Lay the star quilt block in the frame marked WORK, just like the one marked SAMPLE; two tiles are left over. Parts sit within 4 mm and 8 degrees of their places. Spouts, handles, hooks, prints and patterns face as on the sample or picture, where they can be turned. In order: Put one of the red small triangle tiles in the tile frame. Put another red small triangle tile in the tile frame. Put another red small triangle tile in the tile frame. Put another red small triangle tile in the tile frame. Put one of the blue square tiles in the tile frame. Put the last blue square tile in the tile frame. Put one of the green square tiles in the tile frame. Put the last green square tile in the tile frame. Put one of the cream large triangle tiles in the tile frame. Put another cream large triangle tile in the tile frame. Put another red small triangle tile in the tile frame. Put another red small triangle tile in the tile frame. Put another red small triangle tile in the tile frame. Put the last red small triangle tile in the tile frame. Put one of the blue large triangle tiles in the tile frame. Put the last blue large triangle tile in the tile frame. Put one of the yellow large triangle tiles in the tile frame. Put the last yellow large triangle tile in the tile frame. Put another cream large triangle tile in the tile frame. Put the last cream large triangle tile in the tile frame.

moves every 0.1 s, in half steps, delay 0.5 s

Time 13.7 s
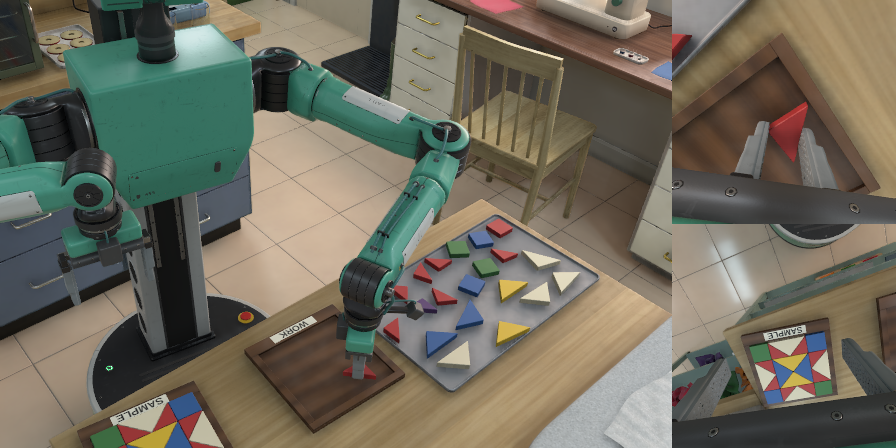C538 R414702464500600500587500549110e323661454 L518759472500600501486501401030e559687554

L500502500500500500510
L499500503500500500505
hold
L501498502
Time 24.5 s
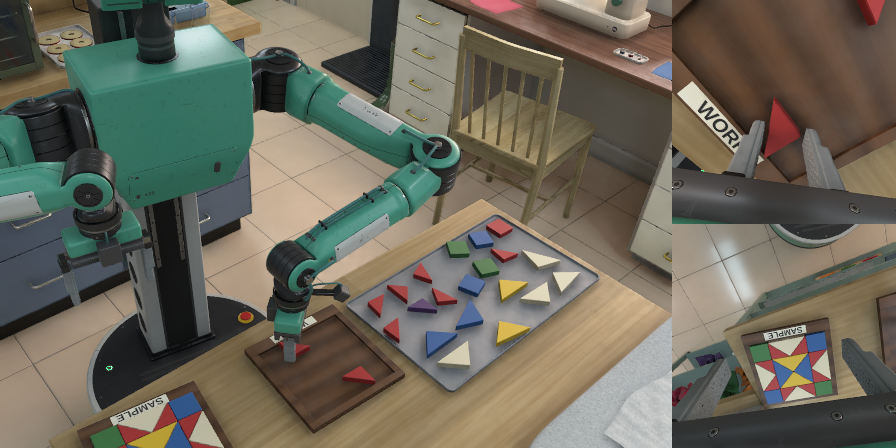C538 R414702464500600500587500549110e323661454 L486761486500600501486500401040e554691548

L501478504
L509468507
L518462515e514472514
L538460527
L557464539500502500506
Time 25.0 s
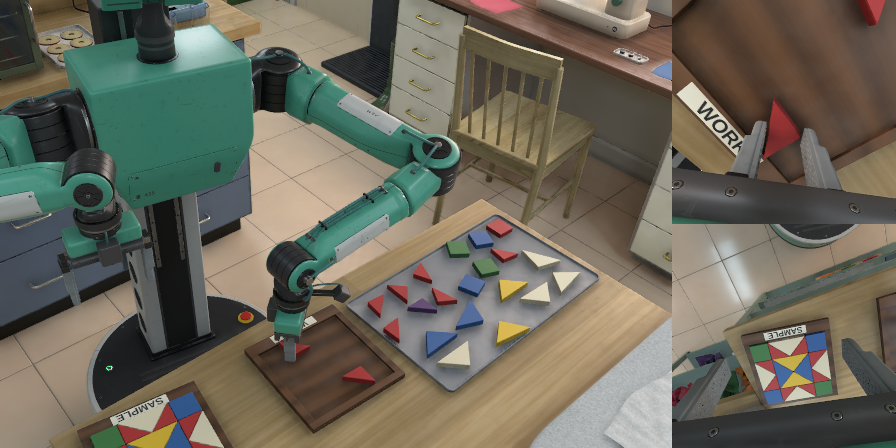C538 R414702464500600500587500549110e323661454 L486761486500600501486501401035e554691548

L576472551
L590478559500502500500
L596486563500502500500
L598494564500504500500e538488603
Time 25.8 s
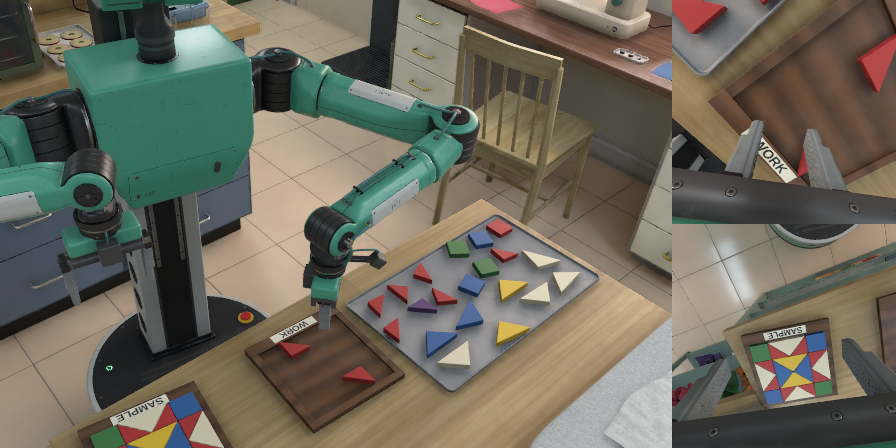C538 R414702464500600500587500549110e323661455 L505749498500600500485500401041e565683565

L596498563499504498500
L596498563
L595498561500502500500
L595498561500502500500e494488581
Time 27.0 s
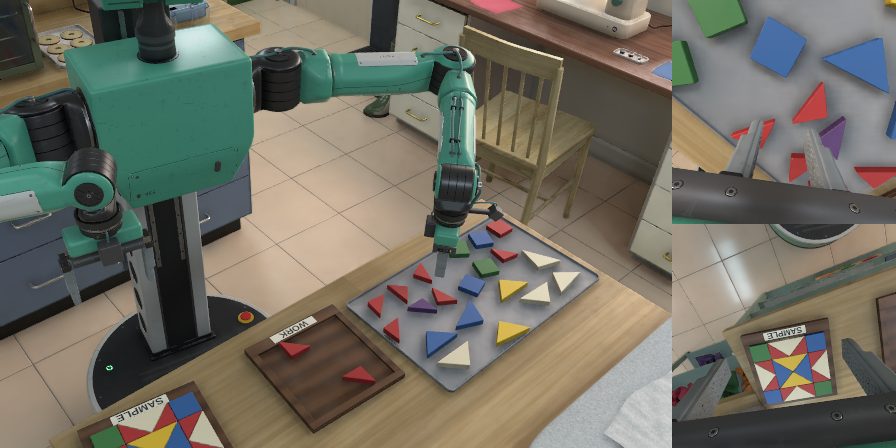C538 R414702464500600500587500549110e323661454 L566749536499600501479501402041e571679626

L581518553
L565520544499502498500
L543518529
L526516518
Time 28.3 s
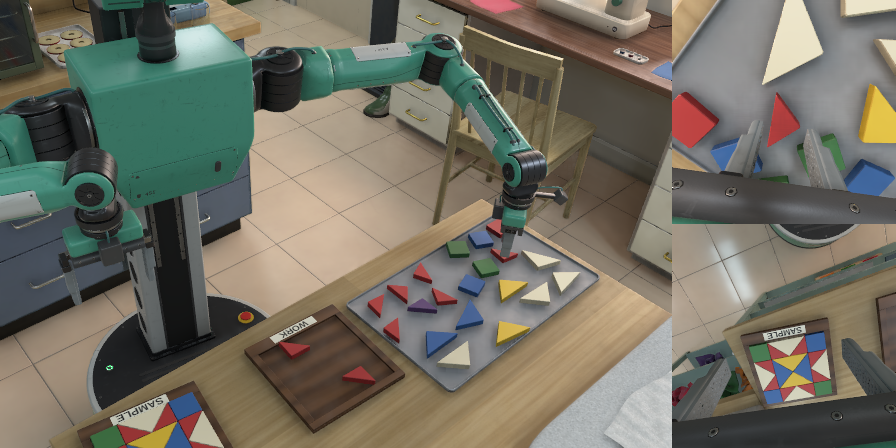C538 R414702464500600500587500549110e323661454 L604757561500600500476500403041e566679643

hold
L498508501
L498516501500502500500
L498524501
L498522501
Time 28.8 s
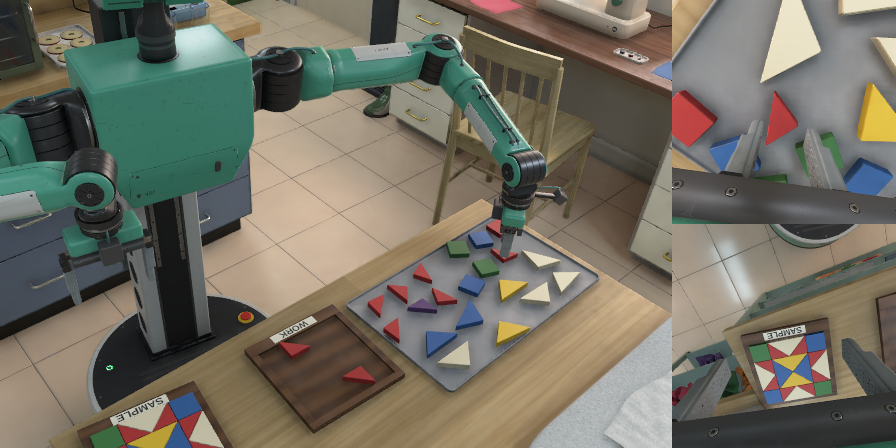C538 R414702464500600500587500549110e323661454 L604757560500600500476500403041e567679642

L498514501
hold
hold
L499498503500500500484
hold
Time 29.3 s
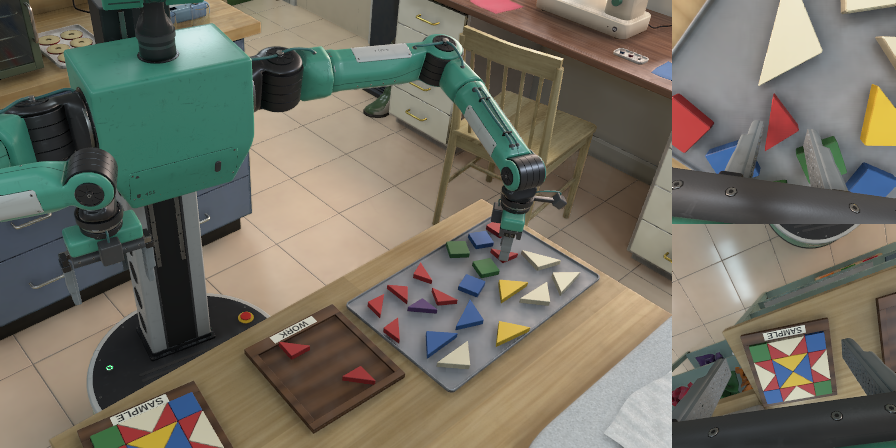C538 R414702464500600500587500549110e323661454 L604760560499600500475500403041e567680642

L498498501
hold
hold
L498498501500500500493
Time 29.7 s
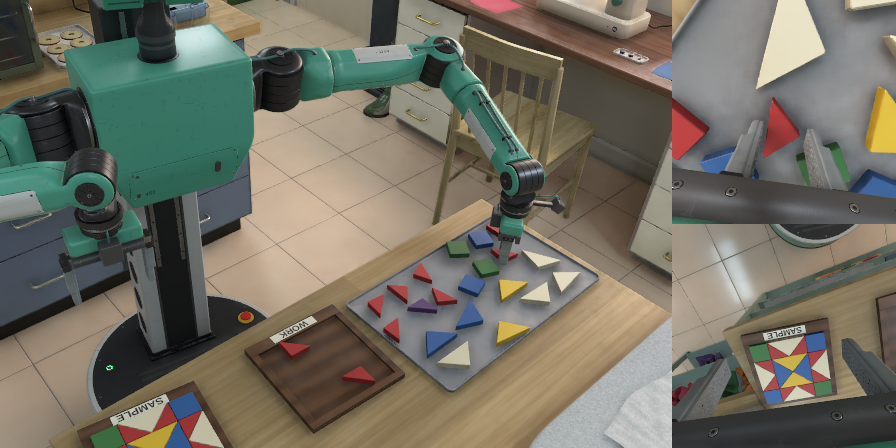C538 R414702464500600500587500549110e323661454 L604762560499600500475500403041e567680641

L498498501500500500504
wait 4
L498488501
L496476501
L490462497500496500500
L479454491500492500500
L465454479500484500500
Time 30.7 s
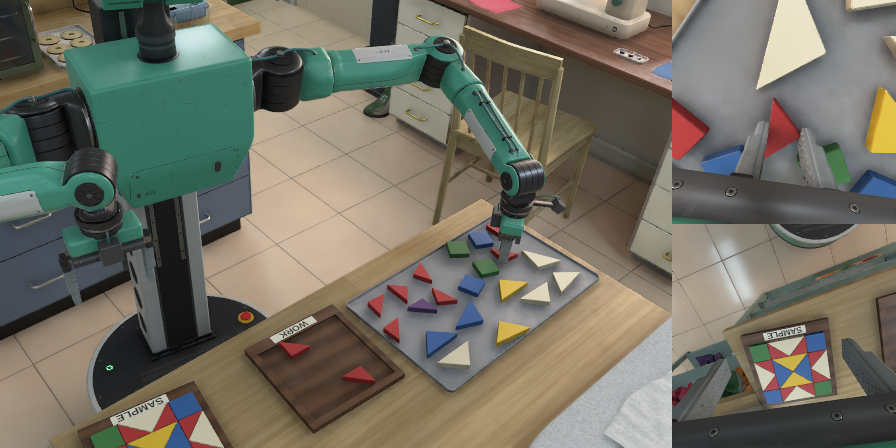C538 R414702464500600500587500549110e323661454 L604762560499600501475500403030e567680641

L448462470502478499500
L432470459502470499500e508494482
L420474451500464500500e510494475
L415484448500460500500e514496469
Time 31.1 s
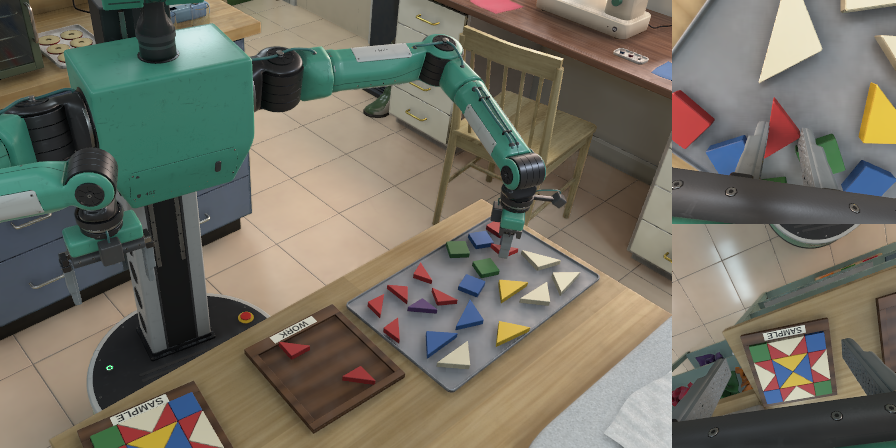C538 R414702464500600500587500549110e323661454 L603757560499600501477500403030e567679642

L413494449500460500500
L412496447500460500500
L412498447499460503500
L412498447498460501500
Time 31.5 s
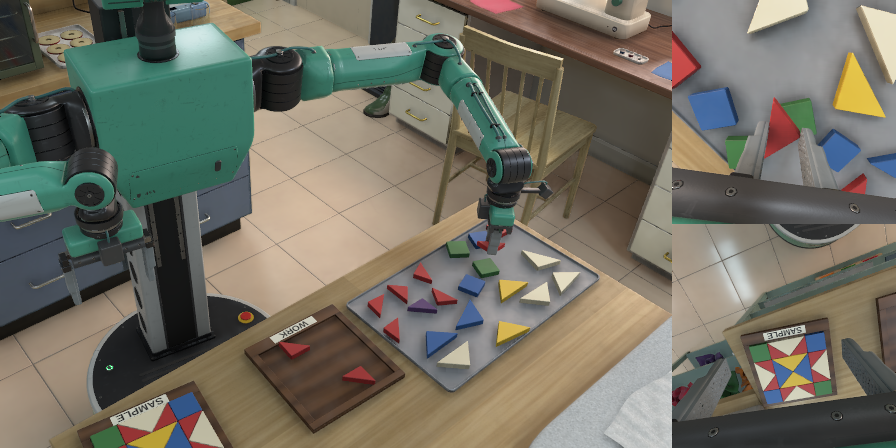C538 R414702464500600500587500549110e323661454 L592750552500600501494501400030e567678641

L413498449500460500500
L413498449500460500500e514500433
L412498447501460502500
L412496447500460500500
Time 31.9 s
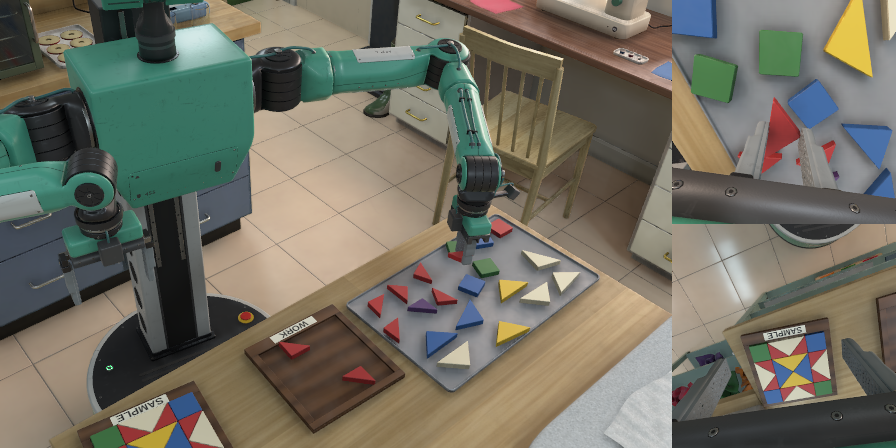C538 R414702464500600500587500549110e323661454 L574749542500600501523501403030e569678634

L415498448500460500500
L413498449498460501500
L415498448498460501500e500502413
L415498448500460500500e497502411
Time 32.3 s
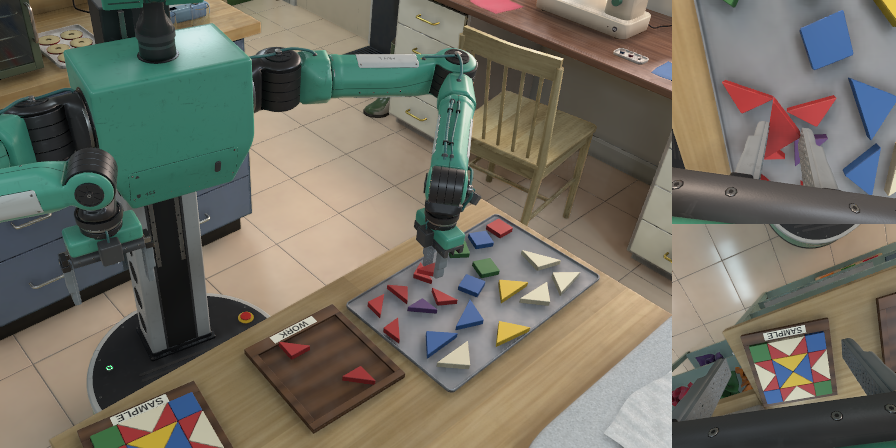C538 R414702464500600500587500549110e323661454 L556749531500600501550501413030e572679623

L415498448500460500500
L413500449498460501500
L413506449498460501500
L413510449500460500500
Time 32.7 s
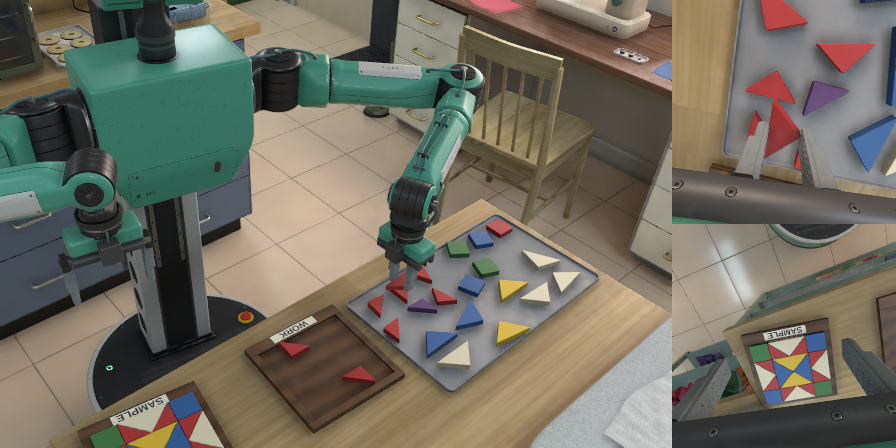C538 R414702464500600500587500549110e323661454 L538749520500600501572501431030e574681607

L417514449500462500500e472514406
L428518456500466500500e470516417
L442520464498472501500e471516434
L459520477498480501500
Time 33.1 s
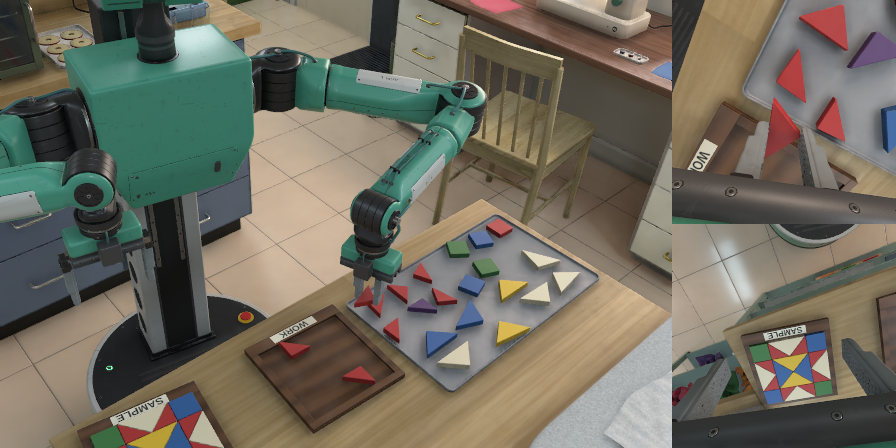C538 R414702464500600500587500549110e323661454 L521749508500600500589500454030e572682588

L474514488498490501500
L490508497500496500500
L496502500500498500500
hold
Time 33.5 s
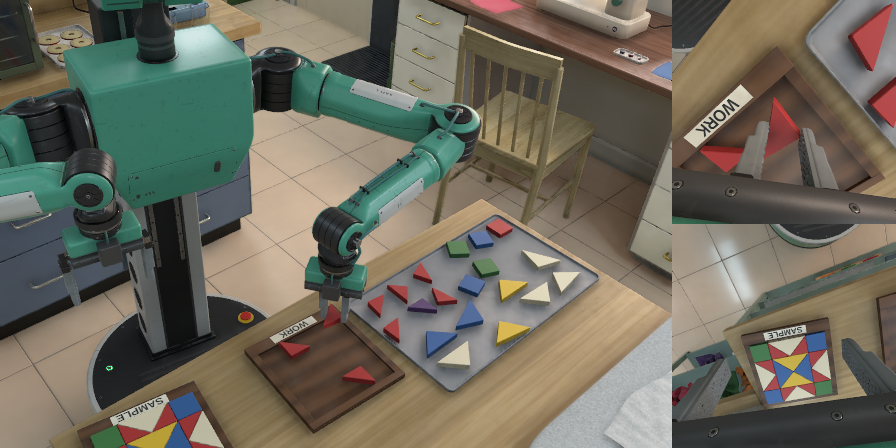C538 R414702464500600500587500549110e323661454 L506752499500600501597500476030e566685569

hold
hold
hold
hold
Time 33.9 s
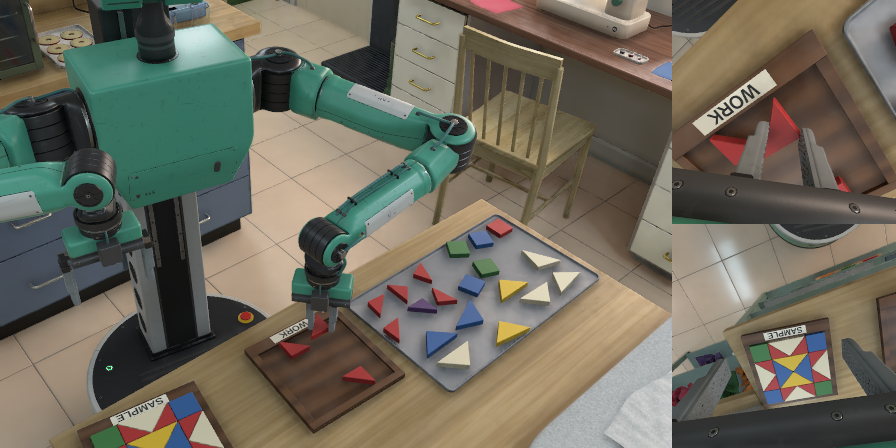C538 R414702464500600500587500549110e323661454 L500756496500600501599500486030e563688563

L504500505
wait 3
L498504501
L499512498
L500518500
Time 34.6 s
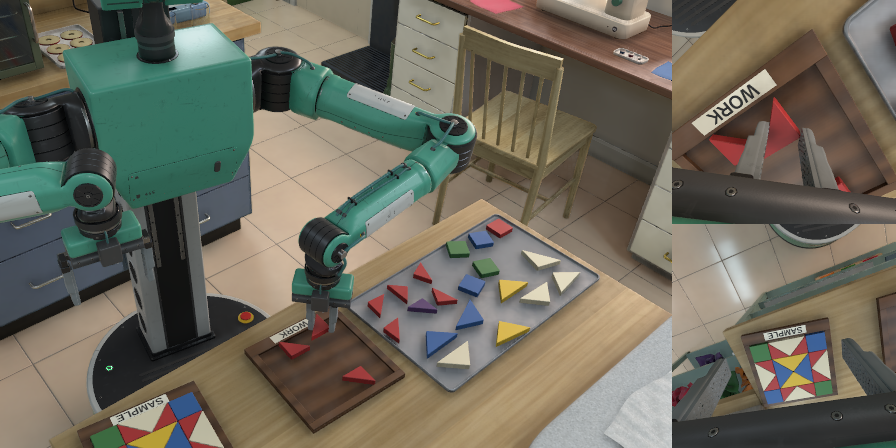C538 R414702464500600500587500549110e323661454 L500756496500600500599500486030e563688563

L501518502
L499514503
L499510503
L499508503
L501506502
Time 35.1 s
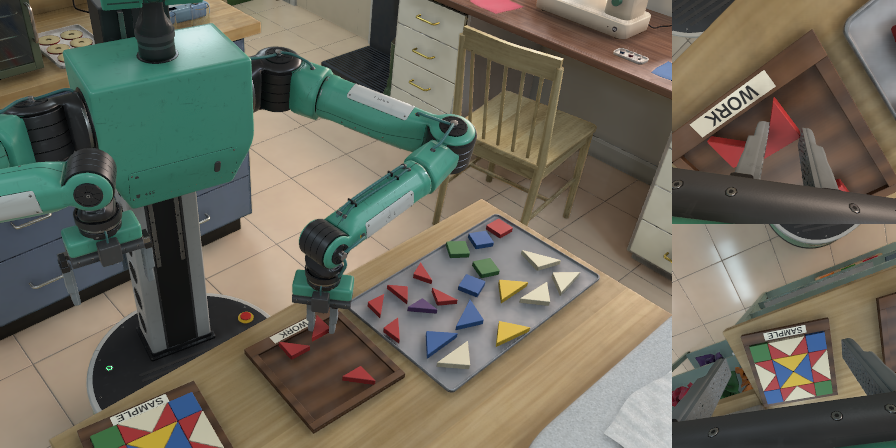C538 R414702464500600500587500549110e323661454 L500757496500600500599500486030e563688563

hold
L501500502500500500510
L499500503500500500505
hold
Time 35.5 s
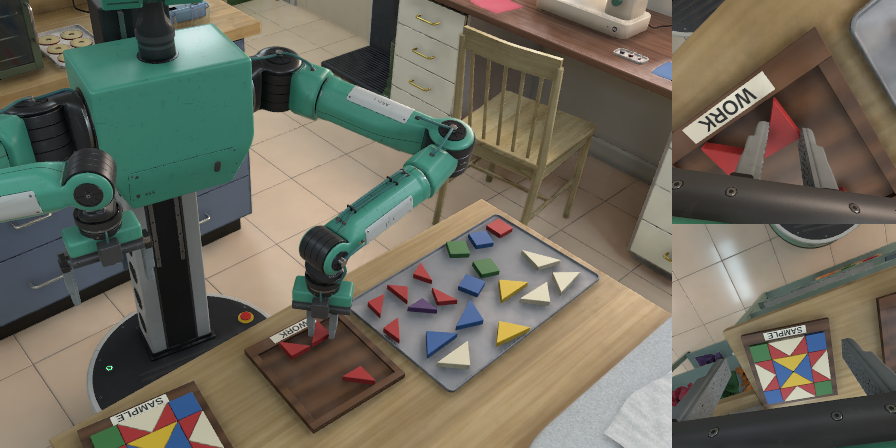C538 R414702464500600500587500549110e323661454 L500761496500600501599500486030e563690563

hold
L501498502
hold
hold
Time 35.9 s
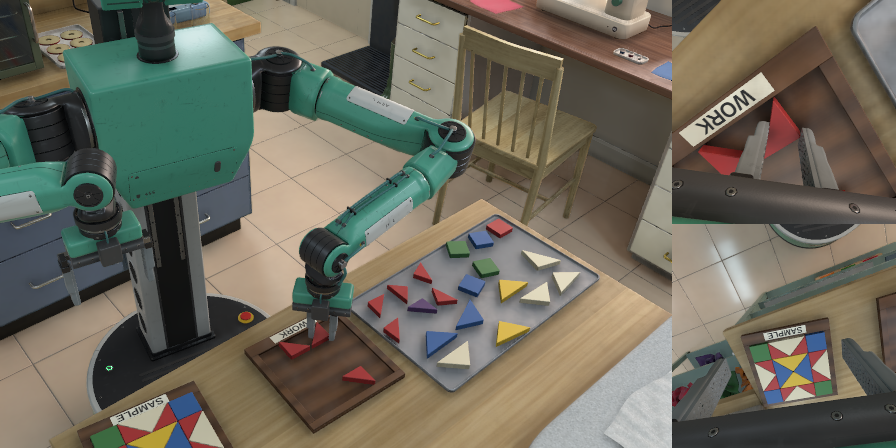C538 R414702464500600500587500549110e323661454 L500762496500600500599500486036e563691563

L501490502
L501480502
L505468507
L514460514
L527460526
L542466538500502500506e522478549
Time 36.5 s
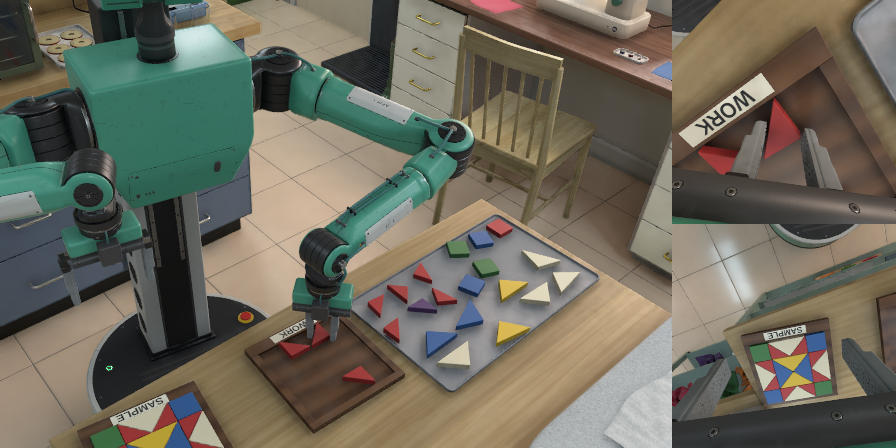C538 R414702464500600500587500549110e323661454 L500762496500600501599500486035e563691563

L557476549e527480569
L566486559500504500500e529484585
L570500564e524492589
L570512562500504500500e521496592
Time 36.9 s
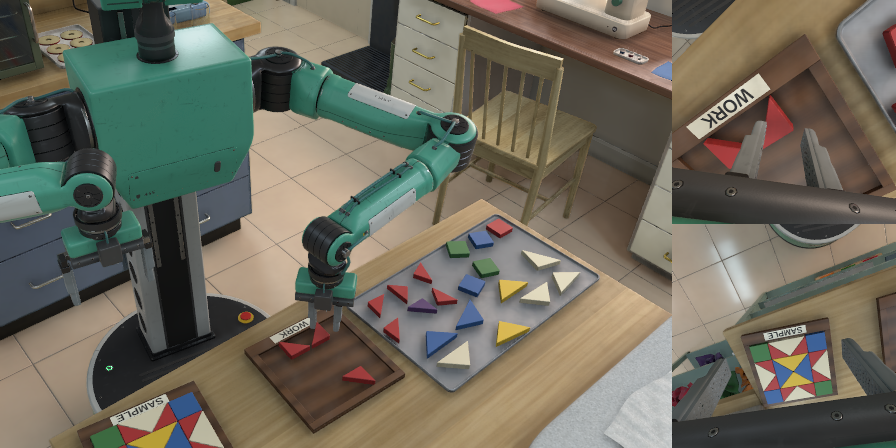C538 R414702464500600500587500549110e323661454 L502755497500600500599500486035e564688565

L562518552
L550522543500502500500
L533520533
L520516520
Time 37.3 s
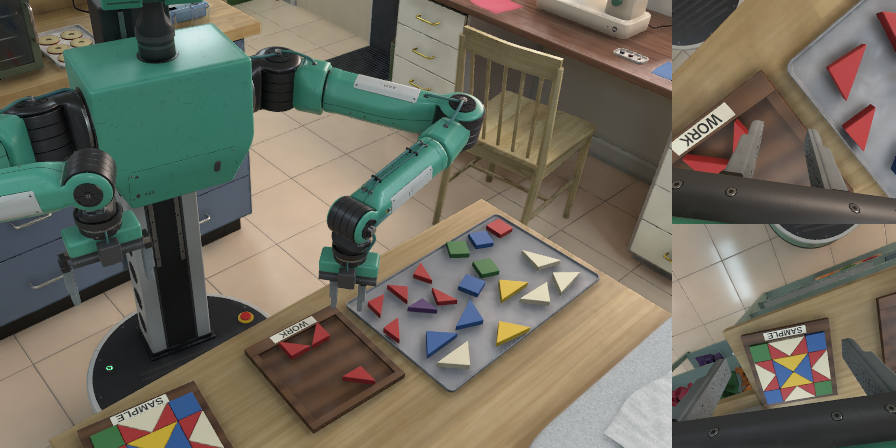C538 R414702464500600500587500549110e323661454 L514751508500600500599500484041e570684579

L509508507
hold
hold
L499498503
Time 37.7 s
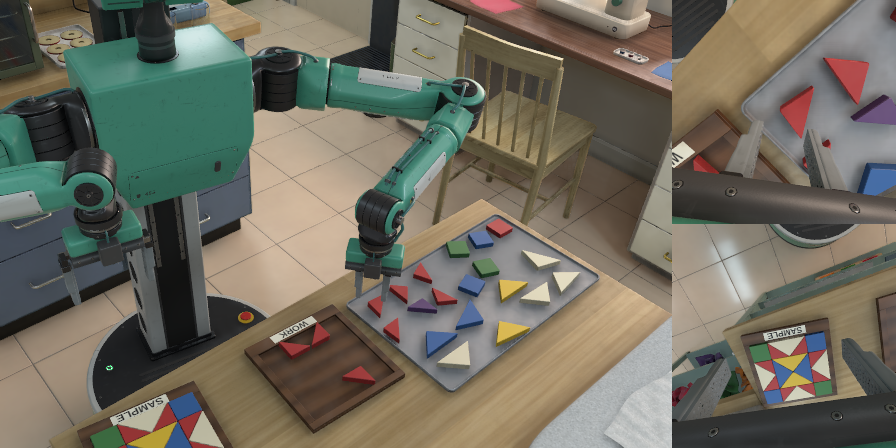C538 R414702464500600500587500549110e323661454 L526755518499600500598501482041e573684596

L499500503
L498508501
L497518499
L498524501
L498524501
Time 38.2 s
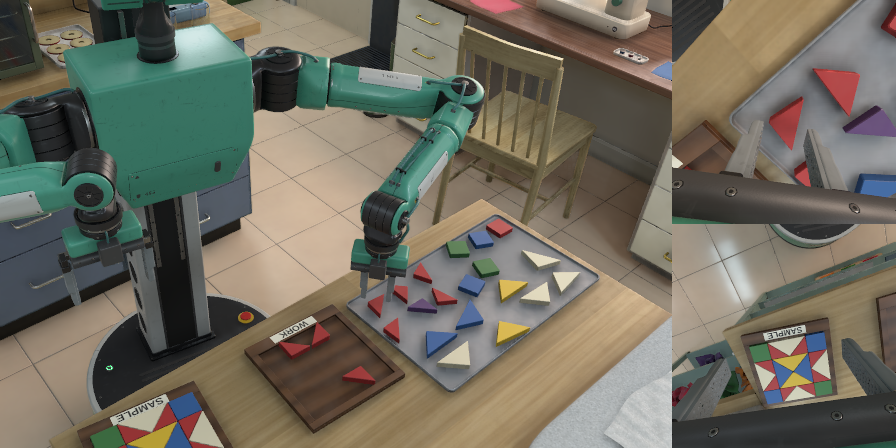C538 R414702464500600500587500549110e323661454 L528757519500600500598500482041e573685599

L498516501
hold
hold
L499498503500500500484
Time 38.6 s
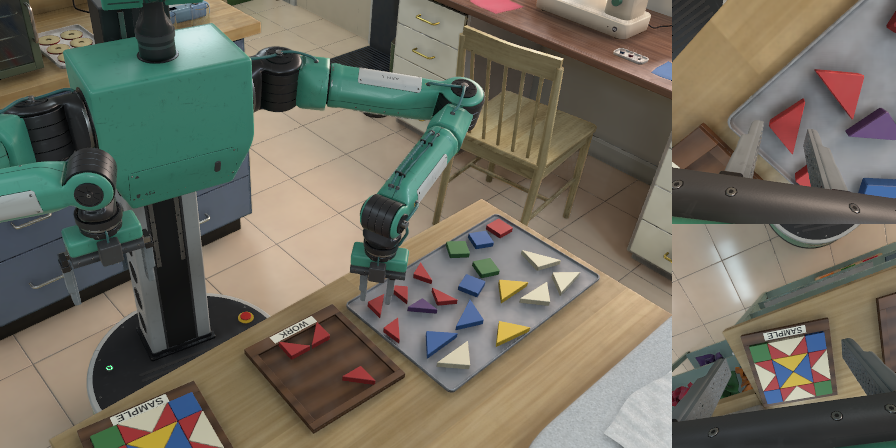C538 R414702464500600500587500549110e323661454 L528759519500600500598500482041e573685599

hold
hold
hold
L501498502500500500493
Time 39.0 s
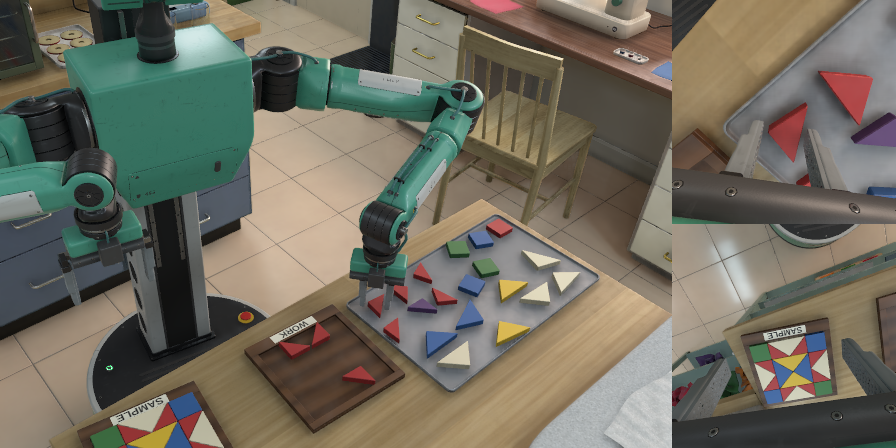C538 R414702464500600500587500549110e323661454 L528762519500600500598500482041e573687598

L501498502500500500504
hold
hold
hold
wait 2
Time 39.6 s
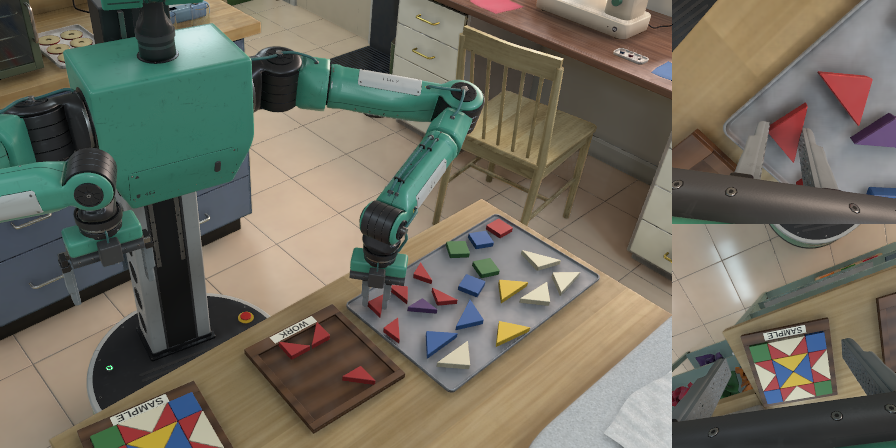C538 R414702464500600500587500549110e323661454 L528762519499600500598501482030e573687598

hold
L496498501
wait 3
L498490501
L497478499
L495464493
L491456482
L484456463
L476462445500498500500e494486436
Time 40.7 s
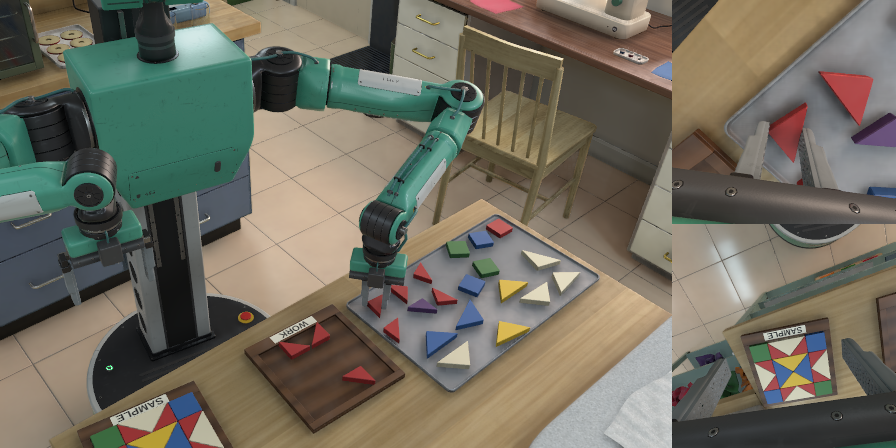C538 R414702464500600500587500549110e323661454 L528762519499600500598501482030e573687598

L468468424e488486415
L463474411500498500500
L459484406
L458494404
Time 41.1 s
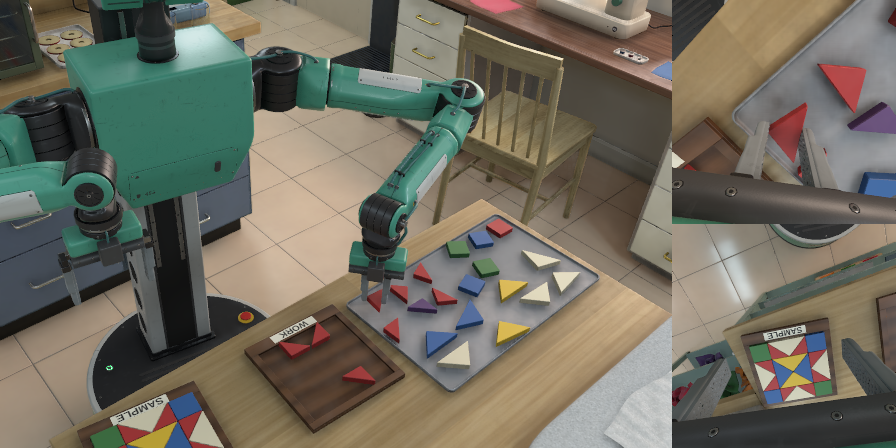C538 R414702464500600500587500549110e323661454 L527756517500600500598500482030e573685597

L460502404497498499500
L461506406
L461510406498498501500e451508407
L462514408500498500500e445510409
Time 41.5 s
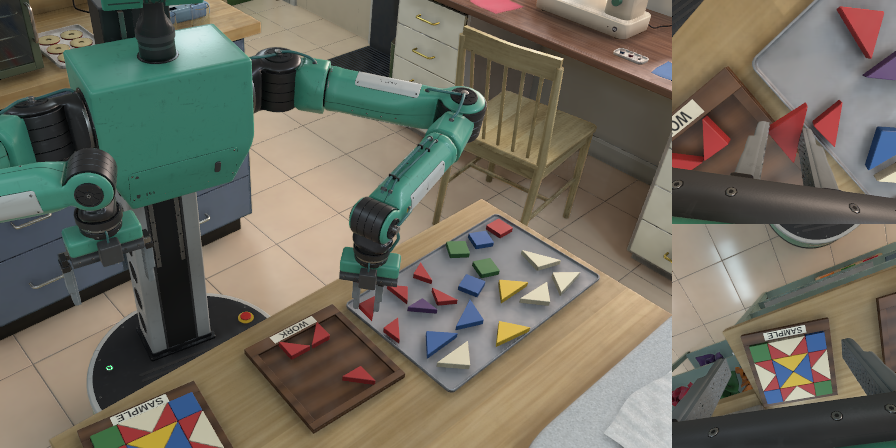C538 R414702464500600500587500549110e323661454 L521750502499600501599501483030e570683581

L466518419e448512423
L472522436498498501500e458514443
L482520458
L491514476
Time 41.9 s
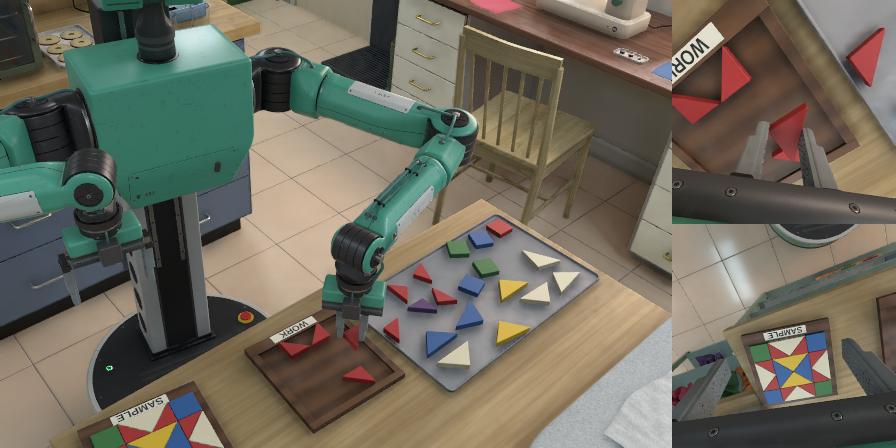C538 R414702464500600500587500549110e323661454 L513750482500600501599500485030e563684560

L496508489
hold
hold
hold
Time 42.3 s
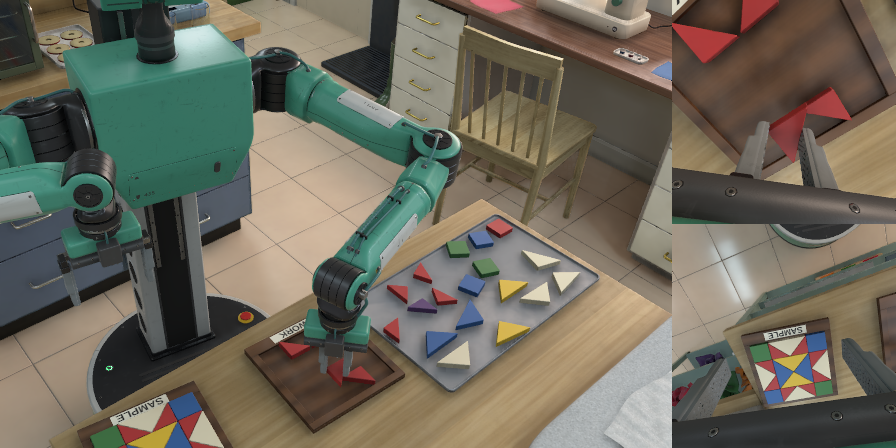C538 R414702464500600500587500549110e323661454 L506754465500600501599501486030e552686545

hold
hold
hold
L501498504
